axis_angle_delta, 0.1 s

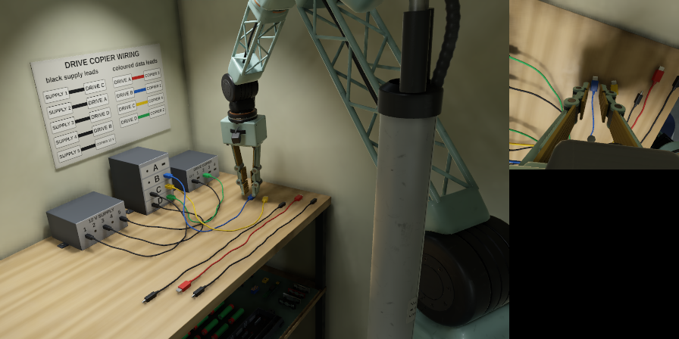R 828 -76 44, 3 -6 -100, -83 -56 0, 25. Base. Camera -292 537 613, 81 -46 -37, -51 -86 -5

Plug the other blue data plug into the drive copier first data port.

position: -0.1 -0.1 -1.5; rotation: 0.00 0.00 1.00 0.5
base: 0.0 0.0 0.0
